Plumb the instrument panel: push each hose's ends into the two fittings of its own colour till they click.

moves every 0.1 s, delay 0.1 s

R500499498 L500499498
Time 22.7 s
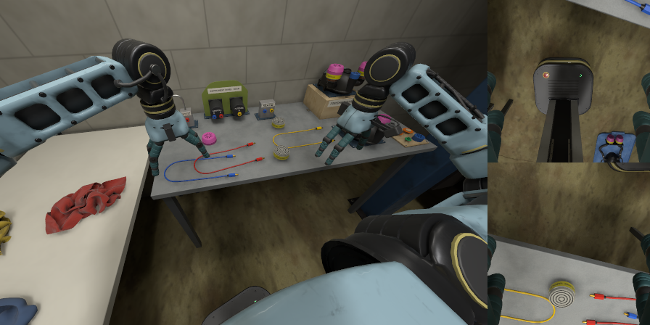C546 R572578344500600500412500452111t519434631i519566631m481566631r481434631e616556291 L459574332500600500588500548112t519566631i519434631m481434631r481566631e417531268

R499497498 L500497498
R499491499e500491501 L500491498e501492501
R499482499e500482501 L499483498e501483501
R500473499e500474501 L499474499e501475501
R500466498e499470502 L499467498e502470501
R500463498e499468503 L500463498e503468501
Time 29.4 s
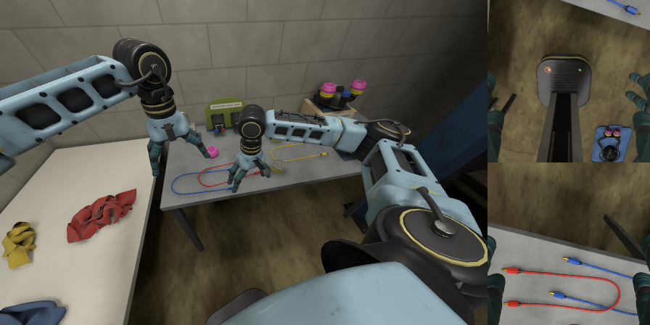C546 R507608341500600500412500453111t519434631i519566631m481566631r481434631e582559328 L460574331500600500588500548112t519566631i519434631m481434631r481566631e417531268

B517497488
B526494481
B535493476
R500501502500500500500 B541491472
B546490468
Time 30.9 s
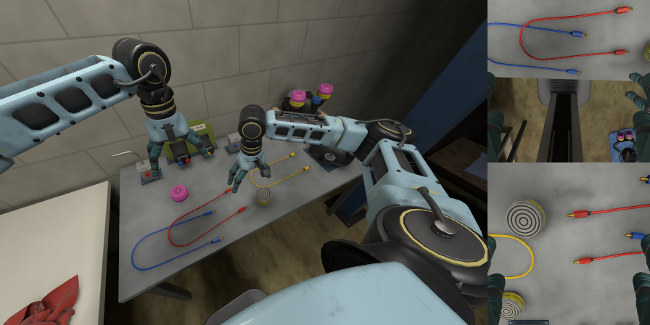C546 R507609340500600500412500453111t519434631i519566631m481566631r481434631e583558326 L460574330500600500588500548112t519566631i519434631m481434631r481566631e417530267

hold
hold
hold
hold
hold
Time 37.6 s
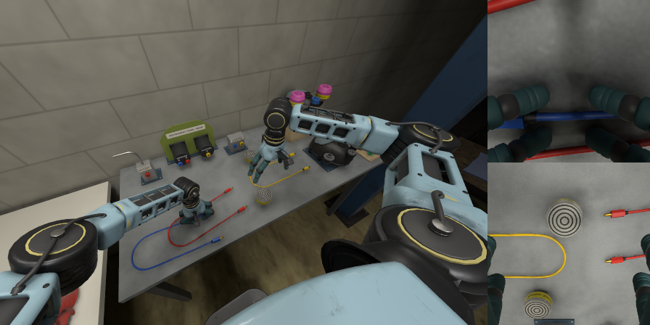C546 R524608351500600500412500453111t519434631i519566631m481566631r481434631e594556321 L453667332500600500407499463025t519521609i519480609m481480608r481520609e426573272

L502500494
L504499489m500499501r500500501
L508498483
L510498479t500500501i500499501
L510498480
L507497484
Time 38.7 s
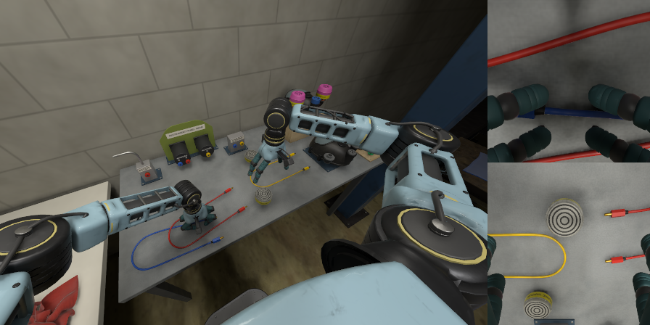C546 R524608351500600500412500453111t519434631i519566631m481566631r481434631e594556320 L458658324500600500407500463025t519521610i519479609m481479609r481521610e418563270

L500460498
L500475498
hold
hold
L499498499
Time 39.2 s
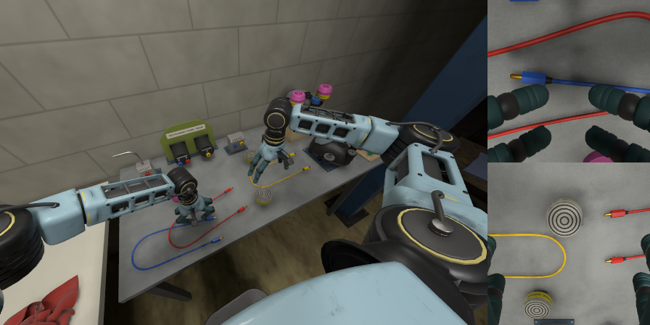C546 R524608351500600500412500453111t519434631i519566631m481566631r481434631e595556320 L458646324499600500407499463025t519521610i519479609m481479609r481521610e415558270

hold
hold
B501500499
B507502489
B518506472
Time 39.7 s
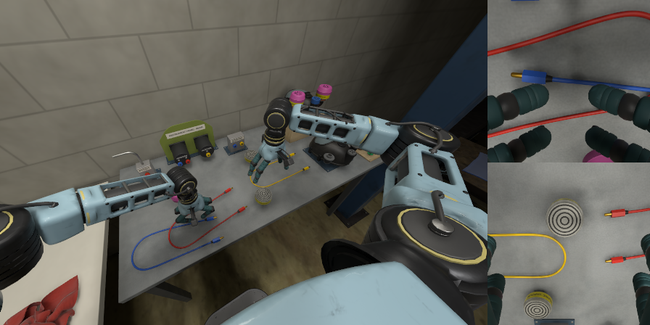C546 R524608351500600500412500453111t519434631i519566631m481566631r481434631e594556321 L457646325499600500407499463025t519521610i519479609m481479609r481521610e415558271

B530509455
B537510445
B538510445
B532509454
B520506470
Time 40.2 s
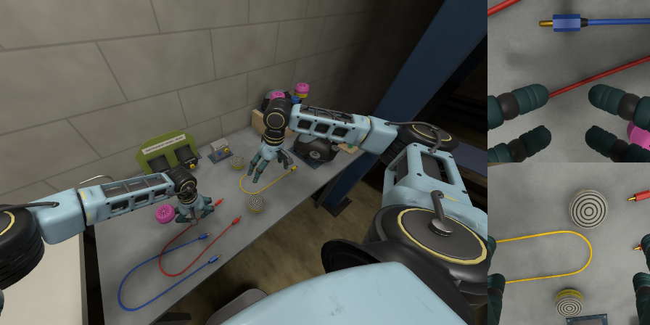C546 R525609351500600499412500453111t519434631i519566631m481566631r481434631e596556319 L458646324500600499407500463025t519521610i519479609m481479609r481521610e416557269

hold
hold
hold
hold
hold
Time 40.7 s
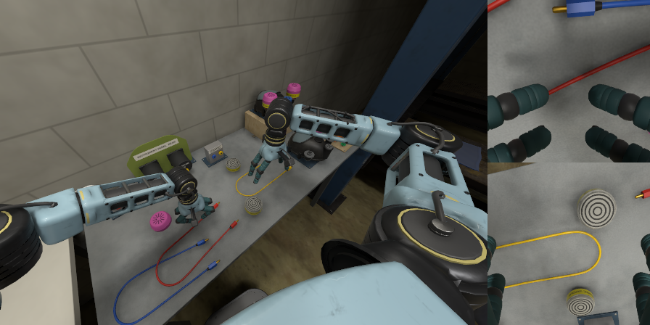C546 R524608351500600500412500453111t519434631i519566631m481566631r481434631e594556321 L457646325499600500407499464025t519521610i519479609m481479609r481521610e414558271

hold
hold
hold
hold
hold
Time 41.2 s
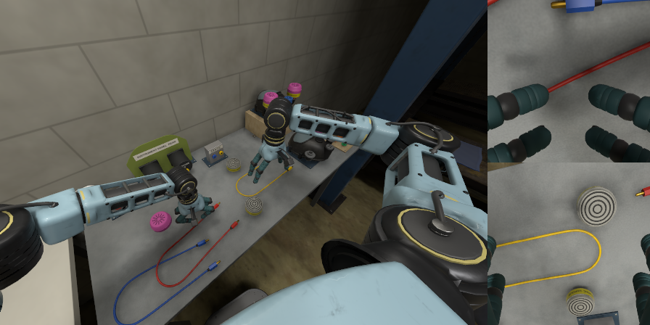C546 R524608351500600500412500453111t519434631i519566631m481566631r481434631e595556320 L457646324499600500407499464025t519521610i519479609m481479609r481521610e415557270

hold
hold
hold
hold
hold
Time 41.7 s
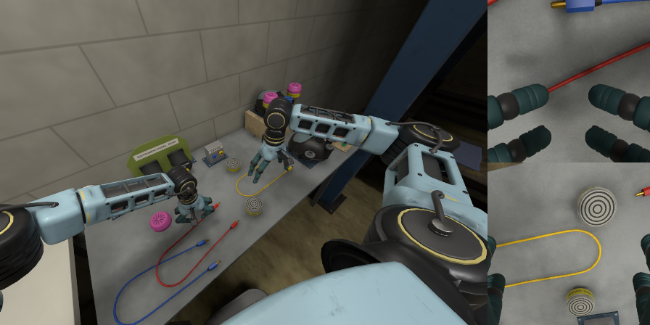C546 R524608351500600500412500453111t519434631i519566631m481566631r481434631e595556320 L457646324500600500407499463025t519521610i519479609m481479609r481521610e415558270

hold
hold
R494500493500501500500t500502500i500498500m500498500r500502500 L500496499500501500500
R488502485500504500500t500512500i500488500m500488500r500512500 L501493500500503500500
R478507472500514500500 L502491502500512500500
R470514461500526500500t500511500i500489500m500489500r500511500 L504493505500523500500
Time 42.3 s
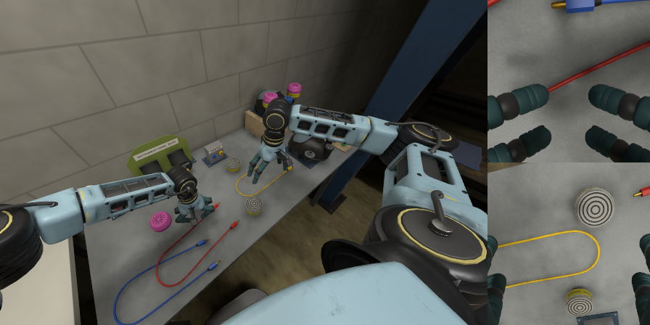C546 R522609348500600500411500455103t519441632i519560632m481560632r481440632e593557321 L458645325500600500406499465025t519521610i519479609m481479609r481521610e415557270

R463523452500539500500t500511499i500490499m500490499r500510499 L506499508500534500500
R459531447500548500500t500511497i500489499m500489499r500511499 L508507511501541500500
R458539447500554501500t500511492i500489495m500489495r500511495 L509515513501546500500
R460545448500556501500t500516485i500488488m500488488r500512488 L510521513501548500500
R463551452500555501500t500515483i500483482m500483482r500517482e464532509 L510525513500547500500
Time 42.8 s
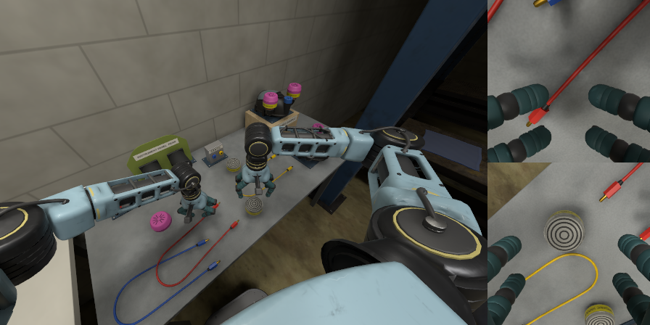C546 R508620330501600500401501510069t519458626i519544629m481544629r481456629e582565327 L460647329499600500401499514025t519521610i519479609m481479609r481521610e421561272

R468554457500552501500t500512486i500486484m500486484r500514484 L509527511500544500500
R474553466500542501500t500509491i500489488m500489488r500511488 L508526509501536500500
R481549475500531501500t500508496i500491493m500491493r500509493 L505523506501527500500
R489540484500519501500t500503498i500492496m500492496r500508496 L503517503501516500500
R494530491t500504500i500498498m500498498r500502498 L502511501
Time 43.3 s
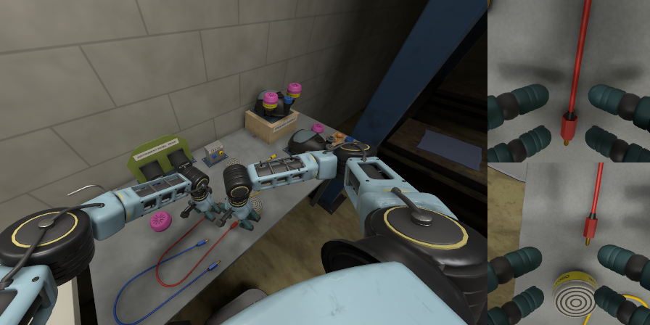C546 R497641316501600500424500565032t519477609i519525611m481525611r481475611e571578327 L464657333500600500421500561025t519521610i519479609m481479609r481521610e429568274

R498518495t500502500i500497499m500497499r500503499
Rt500502499i500497498m500497498r500503498 L500502499
Rt500505497i500490495m500490495r500510495
Rt500501500i500499500m500499500r500501500
Rt500499501i500501501m500501501r500499501
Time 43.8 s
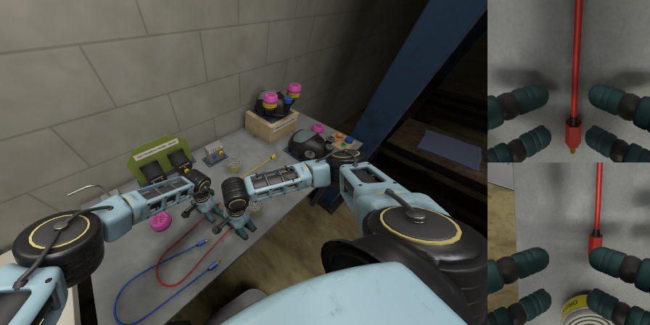C546 R496647315500600500427500569020t519481608i519518607m481518607r481482607e571580326 L464659334500600500423499564025t519521610i519479609m481479609r481521610e430570274

hold
L500500499
L499504501
L499509504500501499500
L499515504
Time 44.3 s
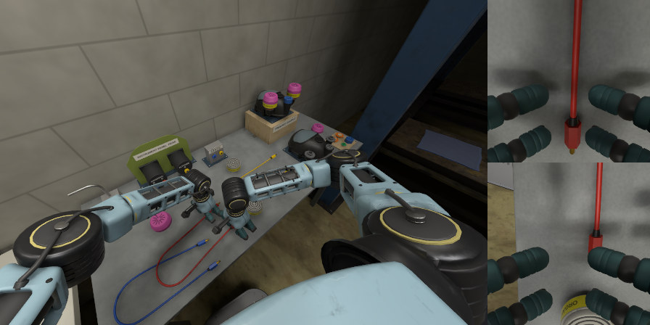C546 R496647315500600500427500569025t519479609i519520609m481520609r481480609e571580326 L464660334500600500423499564025t519521610i519479609m481479609r481521610e432571274

L499519503
L499519501
L499515500
L499509499
hold
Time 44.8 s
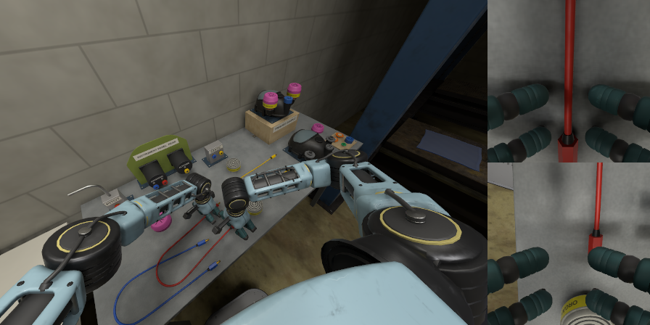C546 R496647315500600500427500569025t519479609i519520609m481520609r481480609e571580326 L464667336500600500424500565025t519521610i519479609m481479609r481521610e437576273

Li500501500
hold
Lt500500499m500501500
Lr500500499
Lt500495500i500505500m500505500r500495500
Lm500505500
Li500505500m500505500
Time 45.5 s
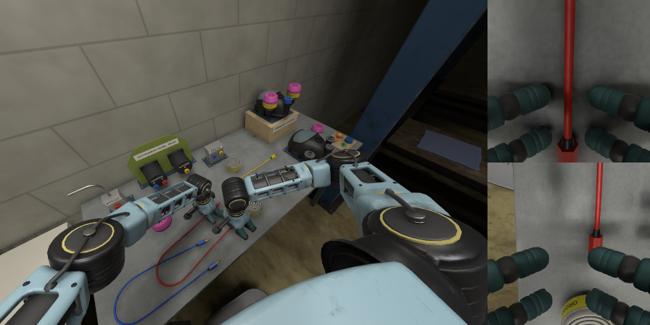C546 R496647315500600500427500569025t519479609i519520609m481520609r481480609e570580326 L464667336500600500424500565020t519518609i519482609m481481609r481518609e437576274

Lt500495500i500505500m500505500r500495500
Lt500495500i500504500m500505500r500495500
Li500504501
Lt500496501i500504501m500504501r500496501
Lt500496501i500504501m500504501r500496501
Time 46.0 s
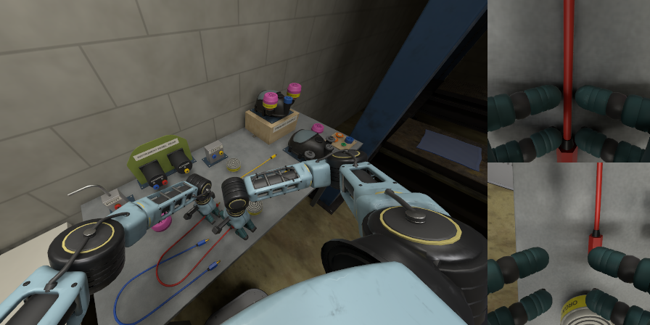C546 R496647315500600500427500569025t519479609i519520609m481520609r481480609e571580326 L464667336500600500424500565006t519511608i519488608m481488608r481512608e437576273

Lt500496501i500504501m500504501r500496501
Lt500495500i500505500m500499500r500501500
Lt500495500
Lt500492493i500513490m500513490r500487490
Lt500485485i500522477m500523477r500477477
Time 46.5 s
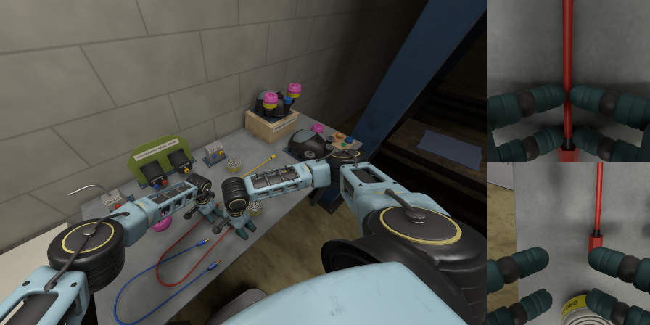C546 R496647315500600500427500569025t519479609i519520609m481520609r481480609e570580326 L463667336500600500424500565001t519507610i519490610m481489609r481511609e437576274

Lt500481477i500526464m500527466r500473466
Li500526466m500526467r500474467
L499495498t500482480i500526467m500525468r500475468
L498487499i500525468r500475468
R499500499 L495474502t500483483i500523472m500525470r500475470
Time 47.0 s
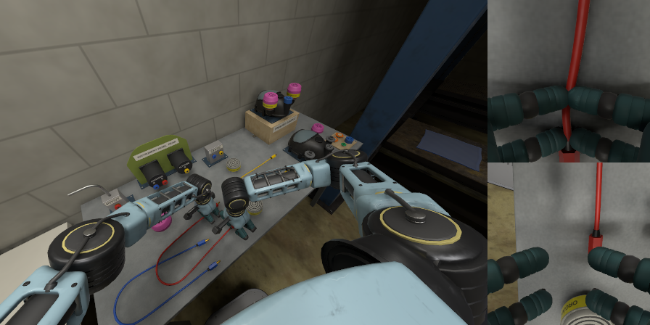C546 R496647315500600500427500569025t519479609i519520609m481520609r481480609e571580326 L464667336500600500424500565000t519506608i519493607m481491608r481508608e436575273

R496501499 L492463506t500485486i500521477m500523475r500477475
R485510497 L487457511t500487488i500519481m500521479r500479479
R473519496 L483457515t500489491i500516485m500518484r500482484
R470527496 L481464517t500489490i500517484m500519482r500481482
R473528496 L482472516t500490492i500515487m500517486r500483486
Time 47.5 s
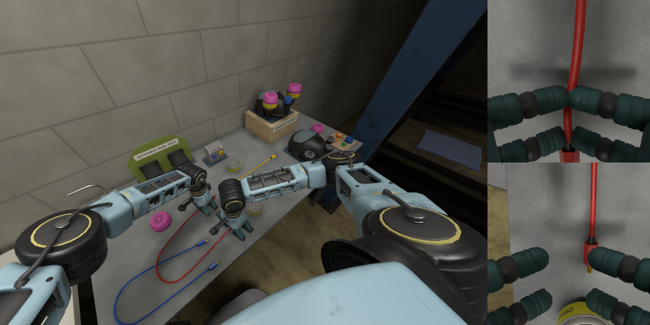C546 R491650315500600500427500569025t519479609i519520609m481520609r481479609e564583326 L459653340500600500424500565000t519506608i519493608m481491609r481509609e431567275

R482525497 L486481512t500488490i500517484m500519482r500481482
R491519497 L490487508t500487487i500520480m500521478r500479478
R496512498 L494492504
Lt500489491i500517485m500518483r500482483
Lt500491493i500514489m500515487r500485487
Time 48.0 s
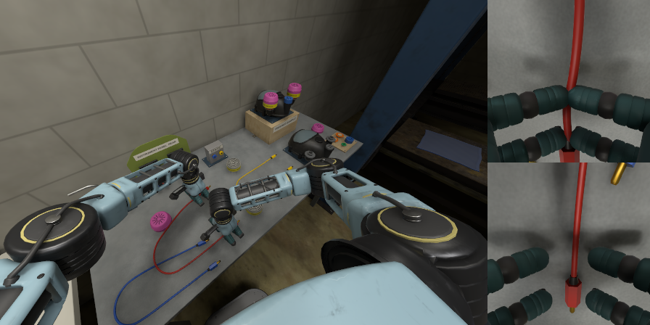C546 R485659314500600500427500569025t519479609i519520609m481520609r481479609e559587325 L455646344501600500424500565000t519506608i519493608m481491609r481509609e432565275

hold
hold
R500504501500502500500
R499509503500504500500
R499516504e495503499
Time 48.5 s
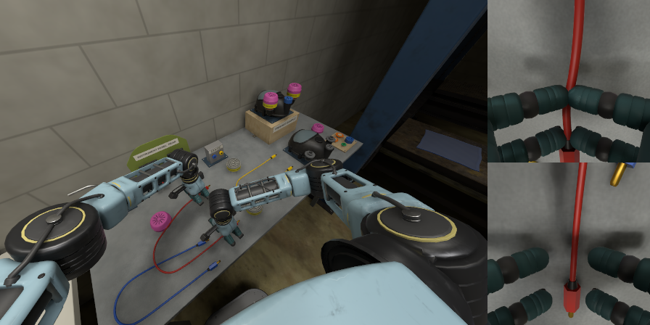C546 R485660314500600500428500570025t519479609i519520609m481520609r481479609e559587324 L455646345500600500424500565000t519506608i519493608m481491609r481509609e432565275

R499520503501503500500
R499519502
R499515500
R499509499500500500500
R500504499
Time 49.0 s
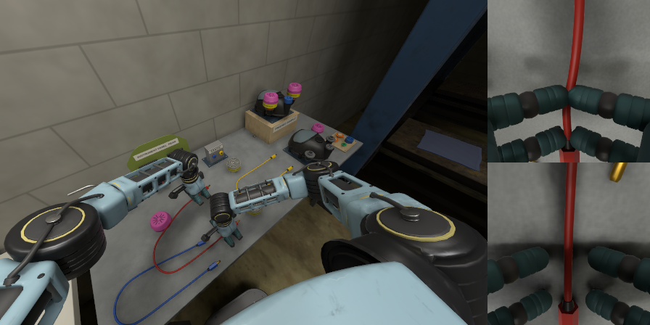C546 R485667315500600500430500572025t519479609i519520609m481520609r481480609e557589323 L455646345500600500424500565000t519506608i519493608m481491609r481509609e432565275

hold
hold
Rt500505500i500495500m500495500r500505500
hold
hold
Rt500504501i500496501m500496501r500504501
